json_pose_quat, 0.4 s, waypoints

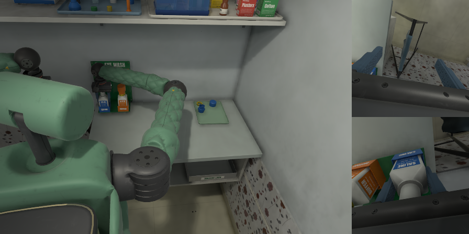R 909 -42 89, -1 0 -100, 6 100 0, 56. L 580 172 322, 0 0 -100, 0 100 0, 110. Camera -353 -207 957, 75 -18 -63, -19 -98 6
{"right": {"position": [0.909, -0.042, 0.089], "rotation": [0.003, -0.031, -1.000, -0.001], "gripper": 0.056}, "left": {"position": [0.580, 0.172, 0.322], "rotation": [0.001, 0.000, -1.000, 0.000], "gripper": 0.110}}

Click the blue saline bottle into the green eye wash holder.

{"right": {"position": [0.910, -0.043, 0.090], "rotation": [0.003, -0.027, -1.000, 0.004], "gripper": 0.072}, "left": {"position": [0.579, 0.172, 0.322], "rotation": [0.001, 0.000, -1.000, -0.001]}}
